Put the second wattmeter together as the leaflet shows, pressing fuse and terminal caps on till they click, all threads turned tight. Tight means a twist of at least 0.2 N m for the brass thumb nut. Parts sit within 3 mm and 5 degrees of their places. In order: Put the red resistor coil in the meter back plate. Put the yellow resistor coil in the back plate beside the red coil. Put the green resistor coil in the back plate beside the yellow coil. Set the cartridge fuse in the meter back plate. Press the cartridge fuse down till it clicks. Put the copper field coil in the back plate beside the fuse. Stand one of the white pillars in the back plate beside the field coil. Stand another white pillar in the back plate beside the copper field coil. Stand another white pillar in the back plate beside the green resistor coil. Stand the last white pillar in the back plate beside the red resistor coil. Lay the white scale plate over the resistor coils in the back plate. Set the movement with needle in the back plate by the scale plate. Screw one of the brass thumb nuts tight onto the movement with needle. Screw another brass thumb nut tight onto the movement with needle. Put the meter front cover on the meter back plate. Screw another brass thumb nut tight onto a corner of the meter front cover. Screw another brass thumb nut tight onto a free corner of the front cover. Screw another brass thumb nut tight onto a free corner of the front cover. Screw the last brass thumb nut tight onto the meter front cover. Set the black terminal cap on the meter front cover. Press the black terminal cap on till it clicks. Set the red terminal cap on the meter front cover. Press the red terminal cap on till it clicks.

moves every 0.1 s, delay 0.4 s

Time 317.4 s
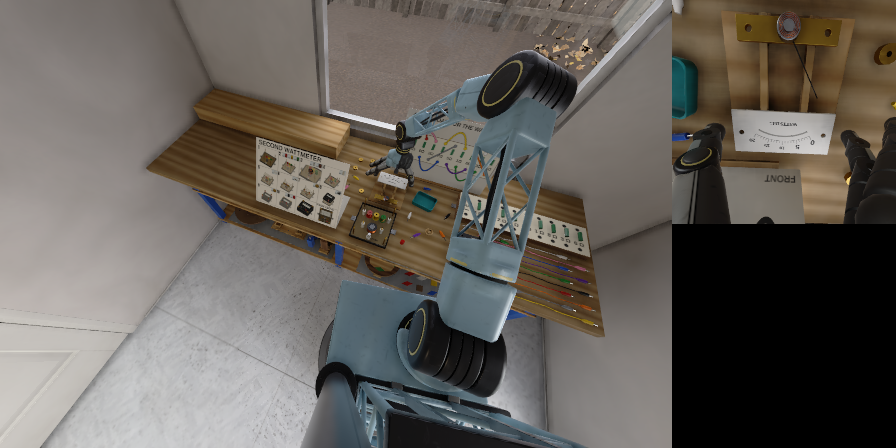C559 R571712441500600500408500539152t500408676i530625657m500590678r470625657e588562362

Rt500505500m500495500
Rt500505500
Rt500504500m500496500
Rt500504500m500496500
Rt500504500m500496500
Rm500496500
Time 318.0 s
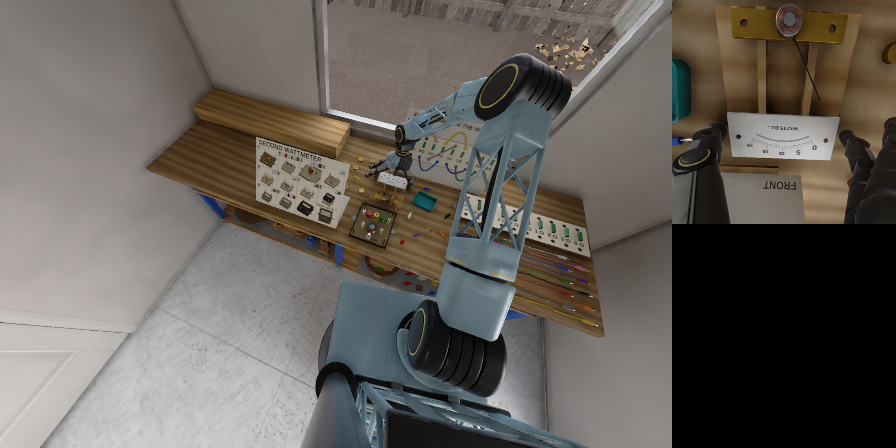C559 R571713441500600500408500539151t500412676i530625657m500586679r470625657e588562363

Rt500499500m500501500
Rt500501501i500498502m500496501r500499501
Rt500505502i500493506m500490503r500495504
Rt500506502i500493506m500489502r500491508
Ri500492506
Rt500506501i500492506m500492501r500492506
Ri500492506r500492506
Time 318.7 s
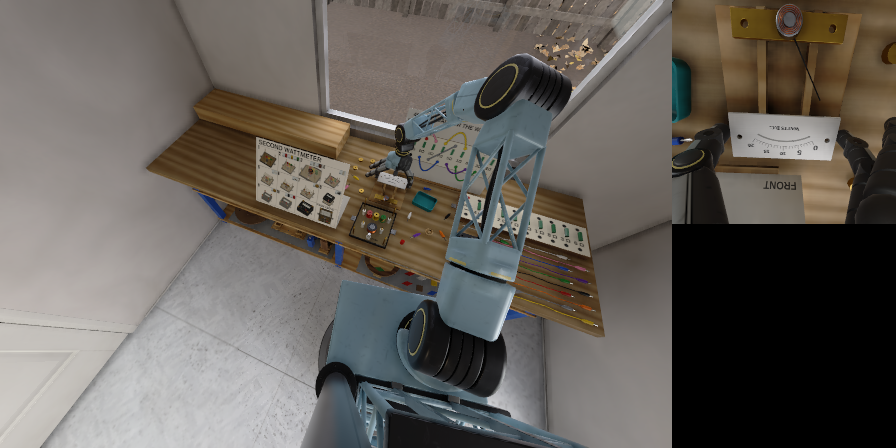C559 R571713441500600500408500539141t500416676i530623658m500580679r470623659e588562363

Ri500492505r500492506
R500494500i500492505r500492505
R500483500i500492505r500496502
R499470496i500492505m500491502e504481488
R497461488i500492505r500496502
